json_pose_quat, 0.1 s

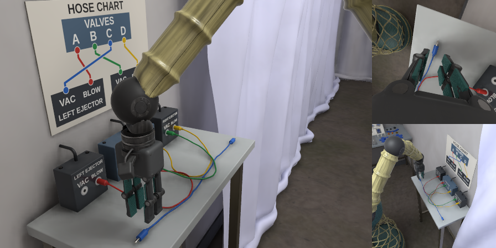R 630 72 968, -1 1 -100, 100 -7 -1, 32. Camera 305 540 1384, 40 -83 -38, -91 -42 -2
{"arm": {"position": [0.630, 0.072, 0.968], "rotation": [0.006, -0.730, -0.683, 0.000], "gripper": 0.032}}

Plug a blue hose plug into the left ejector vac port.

{"arm": {"position": [0.629, 0.072, 0.954], "rotation": [0.005, -0.727, -0.687, -0.004]}}
